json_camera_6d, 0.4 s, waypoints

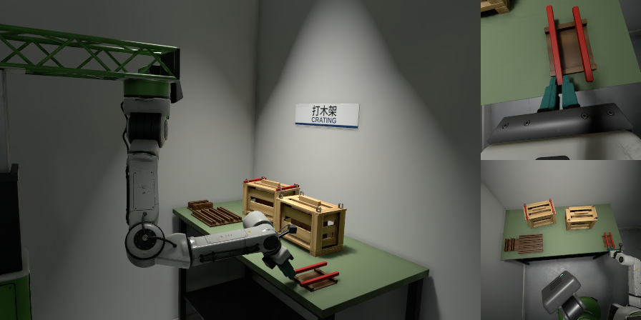R 161 371 1135, 49 77 42, 53 12 -84, 12. Base. Camera 1355, 3 -99 -14
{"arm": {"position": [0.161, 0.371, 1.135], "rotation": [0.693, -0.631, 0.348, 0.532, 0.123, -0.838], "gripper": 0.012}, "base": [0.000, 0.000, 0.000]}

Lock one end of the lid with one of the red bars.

{"arm": {"position": [0.161, 0.335, 1.133], "rotation": [0.693, -0.632, 0.347, 0.532, 0.123, -0.837], "gripper": 0.000}, "base": [0.000, 0.000, 0.000]}
